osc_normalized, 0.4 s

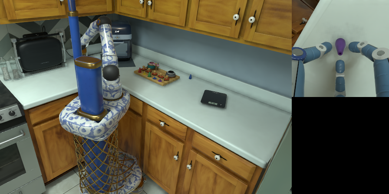R 264 383 47, 1 -1 -100, 20 98 -1, 35, tips 0 -25 146, 22 13 147, -22 12 146. Base. Camera -1049 -700 795, 81 32 -50, 40 -92 4

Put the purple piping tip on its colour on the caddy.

[0.000, -0.001, -0.113, 0.009, -0.005, -0.001, 0.51, 0.000, 0.000, 0.000, 0.000, 0.000, 0.000, 0.000, 0.000, 0.000, 0.000, 0.000, 0.000]
